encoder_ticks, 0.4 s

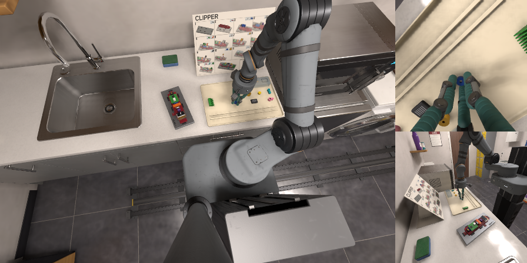R joints 70 -75 42 122 -5 19 1, 428 -121 17, 0 0 -100, 0 100 0, 16. Torso joints 870. Base. Camera -5 160 767, 36 -5 -93, -15 -99 0
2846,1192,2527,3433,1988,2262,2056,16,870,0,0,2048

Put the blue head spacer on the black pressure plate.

2845,1193,2517,3436,1986,2270,2054,0,870,0,0,2048
